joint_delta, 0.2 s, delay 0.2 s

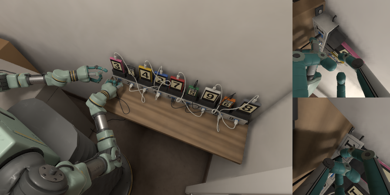R joints 19 1 -54 89 -6 -65 67, 540 85 830, 82 24 -52, 50 13 85, 17, tips 0 28 100, 10 0 139, -12 -1 138. L joints 18 47 -50 108 -20 -14 -35, 530 146 917, 79 -57 -21, 61 74 27, 10, tips 0 0 147, 16 -10 108, -17 -10 109. Torso joints 449. Base. Camera 197 -426 1705, 36 31 -88, 58 -81 -5

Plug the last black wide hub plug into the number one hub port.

R500500500500499500500517t500500499i513508504m488508504 L499500500501500500500499t500500499i500500501m500500500 B500500500
